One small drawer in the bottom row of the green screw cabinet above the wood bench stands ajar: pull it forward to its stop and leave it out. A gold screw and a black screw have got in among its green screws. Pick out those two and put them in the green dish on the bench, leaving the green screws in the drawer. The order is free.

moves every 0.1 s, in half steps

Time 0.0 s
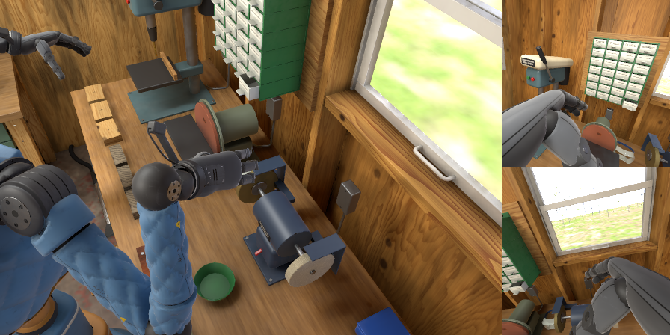C546 R485649399489568573599500514096t517487622i529606624m506607625r482607621e462690332 L376669514573566479459516410096t517513622i529394624m506393625r482393621e282697476

R495496498 L497498497
R495502498e503508508 L497502497
R497516499e508526521 L497516499e498518501
R497534499e510544526 L496534499e496532501
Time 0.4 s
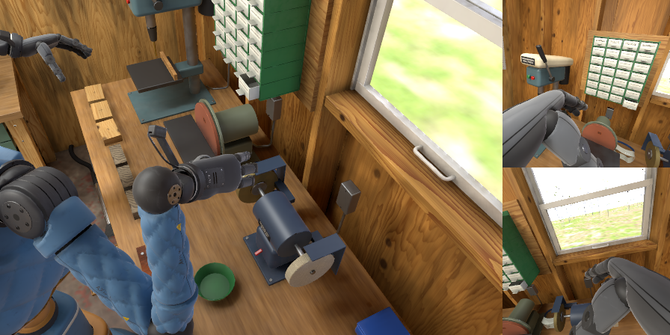C546 R485652399489567573599500514096t517487622i529606624m506607625r482607621e463692334 L376672514572566479459516410096t517513622i529394624m506393625r482393621e282699476

R497542499e508554527 L496544499e494542500
R497542499e508552527 L497542497e496542499
R495534498e511544526 L497534497e499536503
R495520498e516528522 L497520497e500526506
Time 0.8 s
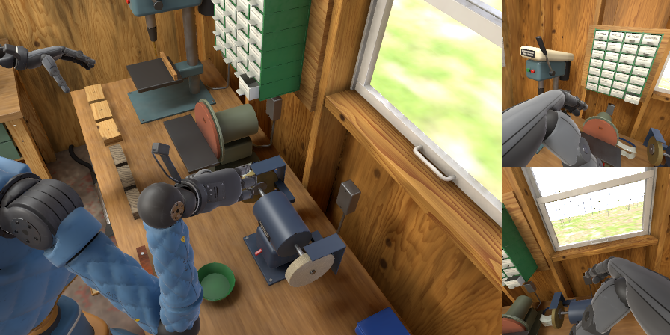C546 R485661399489567573599500514096t517487622i529606624m506607625r482607621e464704340 L376681514573566479459516410096t517513622i529394624m506393625r482393621e281708476

Re512510515
L496498499
hold
hold
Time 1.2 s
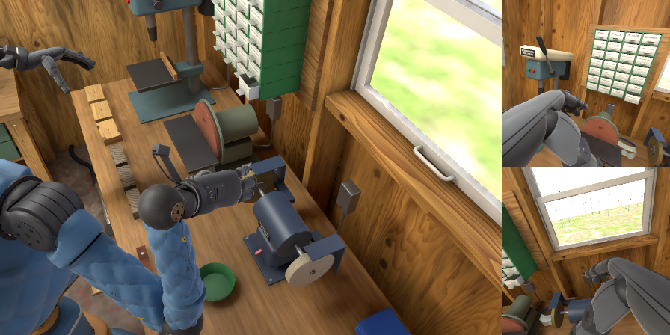C546 R485662399489568573599501514096t517487622i529606624m506607625r482607621e466705342 L376681514573566479459516410096t517513622i529394624m506393625r482393621e281709476

hold
R496498506501496497500t500504501i500496501m500495500r500495500
R497498516504492494500t500510502i499490501m500489500r501490500e491508493
R497500533507484491500t500510501i499489501m500488500r501488500e488516496
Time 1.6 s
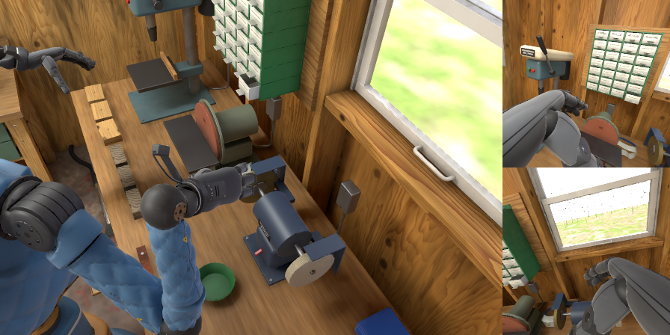C546 R485662401488567573598498517094t517491623i529601625m506602625r482602621e465706341 L376681514572566479459516410096t517513622i529394624m506393625r482393621e281709476

R496502546511476490500t500512501i499488500m500488500r501489500 L497498497
R495500557514472486500t500511500i499489500m500488500r501488500
R497500563515470484500t500511500i499488500m500488500r501488500
R497500563515470484500t500511500i499488500m500488500r501488500
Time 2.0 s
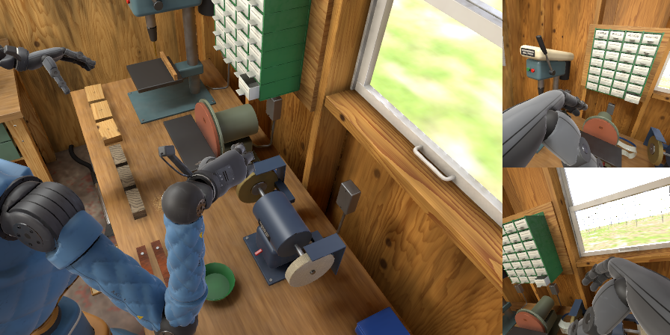C546 R484662415478561576591485539061t517507624i527584625m506585625r484585621e463711344 L376681514572566479459516410096t517513622i529394624m506393625r482393621e281709476

R495500563515470484500t500511500i499488500m500488500r501488500
R495502563515470484500t500511500i499488500m500488500r501488500
R496504565516470486500t500509500i500495500m500490500r501490500
R497504567520474484500t500509500i499494500m500495500r500495500
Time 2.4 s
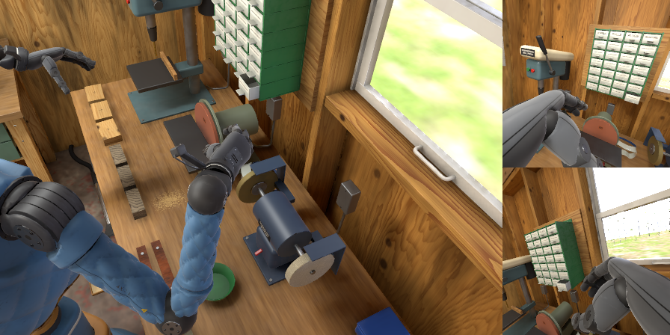C546 R484663430467555576577469556036t517519624i526572625m506571625r485571621e462714350 L376681514572566479459516410096t517513622i529394624m506393625r482393621e281709476

R496504572523480481500t500501500m500499500r500497500
R496506576527486482500t500509498i499490498m500496499
R497510580529490481500t500503500i500499500m500499500
R496512582531490480500t500508498i500497499m500498499
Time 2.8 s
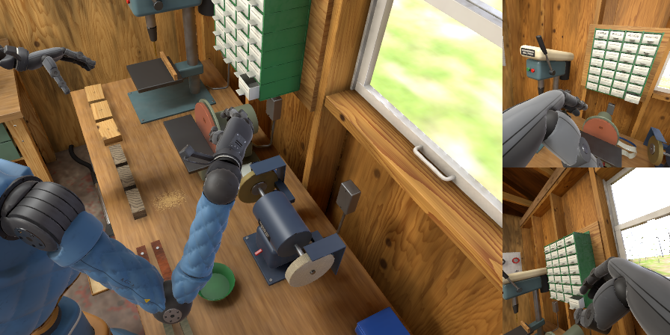C546 R484665448465545583565448555026t517526623i525566624m506569624r485569621e458721359 L376681514572566479459516410096t517513622i529394624m506393625r482393621e281709476

R496514582531492480500t500499501i500504501m500501501
R496518582531496480500
R497522584531502480500
R495526587527510482500t500499500
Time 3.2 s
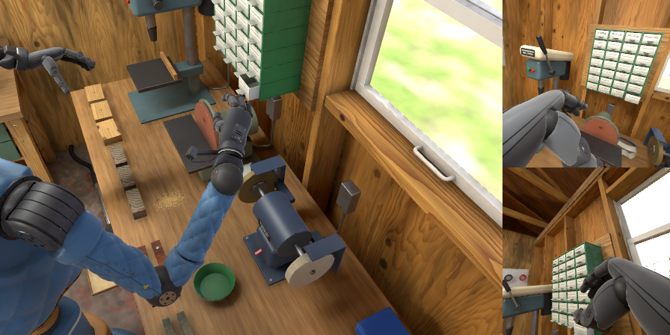C546 R484670467469530590555428542028t517525624i526569625m506569625r485569621e450727372 L376681514572566479459516410096t517513622i529394624m506393625r482393621e281709476

R494530587525520482500
R491536586524524485500e432526570
R490540584522524484500m500500499e434520564
R488540579515528484500
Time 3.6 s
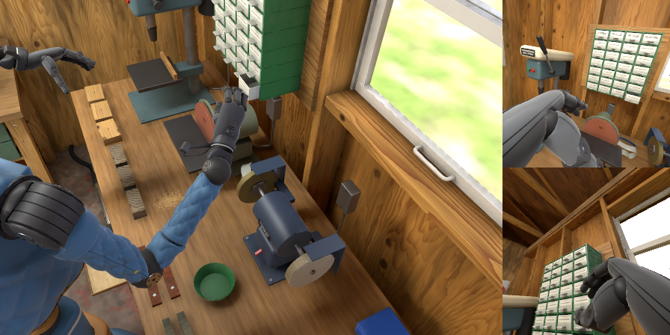C546 R483678487489516598550416520028t517525624i526569625m506569625r485569621e437733386 L376681514573566479459516410096t517513622i529394624m506393625r482393621e281709476

R487540571509532484500
R487540562503534486500
R485540557502534487500
R482536551500530489500
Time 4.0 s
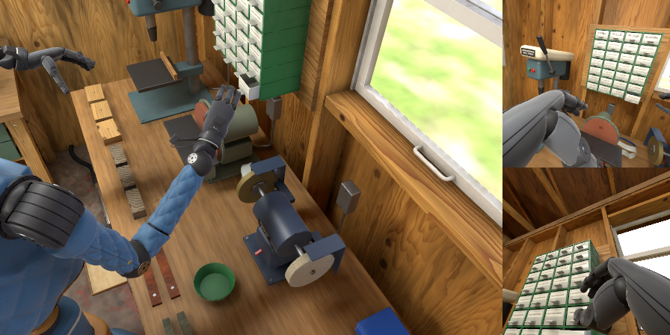C546 R481687501515513598544410505028t517525624i526569625m506569624r485569621e427734393 L375681514573566479459516410096t517513622i529394624m506393625r482393621e281709476

R486536543499528492500
R488534536497528491500e549486493
R488532530492530490500e506492517
R483528530488532490500e480496533
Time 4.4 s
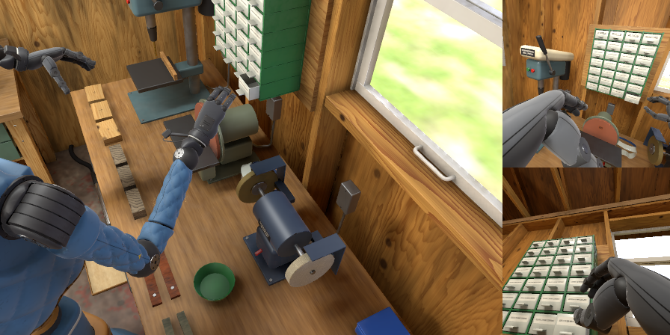C546 R480694508534514593539408500028t517525624i526569625m506569624r485569621e433732393 L376681514572566479459516410096t517513622i529394624m506393625r482393621e280709476

R477526530488532490500e481496535
R477528530486532490500e490492538
R479530529486534490500e495486540
R480524527486532490500e495482544
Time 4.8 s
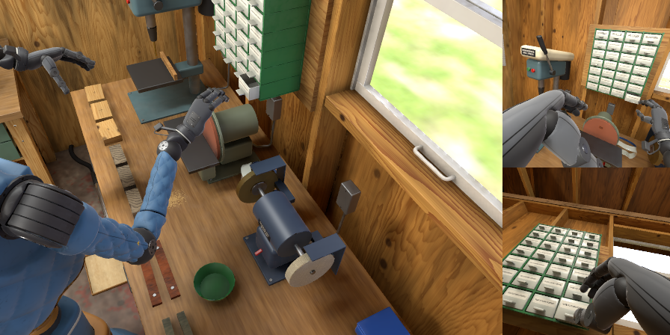C546 R476701515557520579532405501028t517525624i526569625m506569624r485569621e431731401 L375682514573566479459516410096t517513622i529394624m506393625r482393621e281709476

R482514521484532491500e495480544
R485506518482532492500e496478546
R487500516483532494500e497474550
R488498515481532494500e494472553
